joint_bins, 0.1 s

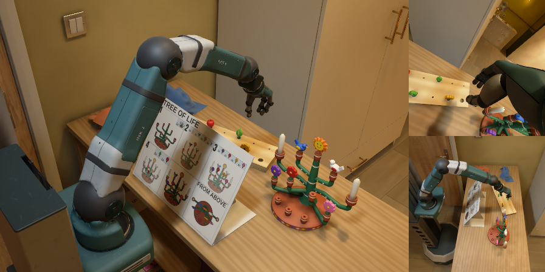R joints -8 31 90 25 17, 688 110 235, -5 17 -98, 99 -9 -7, 31, tips 15 24 124, 21 70 125, 4 70 125. Torso joints 638. Base. Camera -211 -673 1015, 52 60 -60, 76 -65 1

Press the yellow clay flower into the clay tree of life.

125 131 130 119 108 84 128 128 128 128 128 128 128 128 128 128 128 128 128
